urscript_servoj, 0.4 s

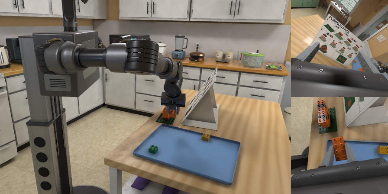R joints 97 26 -112 99 -37 8 -96, 556 -45 119, 8 55 -83, 99 -14 0, 31. L joints 6 61 32 143 -67 -22 -49, 485 394 319, 92 -27 -28, -15 -90 40, 110. Torso joints 772. Camera 477 -1080 537, -6 95 -32, 100 7 2
servoj([1.6985, 0.4483, -1.9495, 1.7255, -0.6438, 0.1425, -1.6695]) # right
rq_move(184) # right
servoj([0.1066, 1.0713, 0.5585, 2.4926, -1.1779, -0.3763, -0.8529]) # left
rq_move(0) # left
set_torso([0.772])

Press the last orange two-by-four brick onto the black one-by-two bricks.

servoj([1.7014, 0.2281, -1.8993, 1.6894, -0.6654, 0.0282, -1.4603]) # right
rq_move(254) # right
servoj([0.1142, 1.0851, 0.5557, 2.4933, -1.1774, -0.3714, -0.8381]) # left
set_torso([0.768])
